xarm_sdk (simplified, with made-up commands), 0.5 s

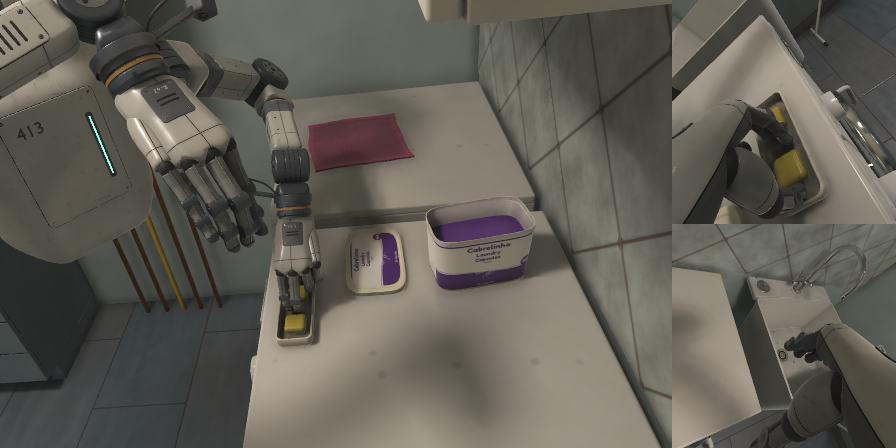R 441 38 376, 0 0 -100, 100 0 0, 96, tips 15 -12 123, 21 106 124, 4 106 125, -13 107 122, -28 104 102. L 285 206 22, -1 1 -100, -71 71 1, 44, tips 15 -17 124, 24 -76 125, 7 -76 125, -10 -40 66, -21 -39 60. Camera 876 -173 690, -61 51 -61, 70 71 -11
right.set_servo_cartesian([441.2, 37.6, 375.8, -180.0, 0.0, 89.9])
right.set_gripper_position(850)
right.move_thumb(14.9, -12.0, 123.1)
right.move_index(21.1, 105.6, 124.2)
right.move_middle(3.9, 106.3, 125.3)
right.move_ring(-12.6, 106.7, 121.6)
right.move_little(-28.2, 104.3, 102.2)
left.set_servo_cartesian([284.9, 206.2, 22.1, 179.2, -0.1, -135.1])
left.set_gripper_position(388)
left.move_thumb(15.2, -17.3, 124.1)
left.move_index(23.7, -76.3, 125.3)
left.move_middle(6.7, -76.0, 125.0)
left.move_ring(-10.1, -39.9, 65.8)
left.move_little(-21.4, -39.0, 59.6)

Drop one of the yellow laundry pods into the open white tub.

right.set_servo_cartesian([441.1, 37.6, 375.7, -179.9, 0.0, 89.9])
left.set_servo_cartesian([285.0, 206.5, 21.4, 179.2, 0.0, -135.1])
left.set_gripper_position(168)
left.move_thumb(15.2, -22.3, 124.1)
left.move_index(23.6, -67.8, 125.3)
left.move_middle(6.7, -67.5, 125.0)
left.move_ring(-10.1, -40.0, 65.6)
left.move_little(-21.1, -39.4, 59.5)
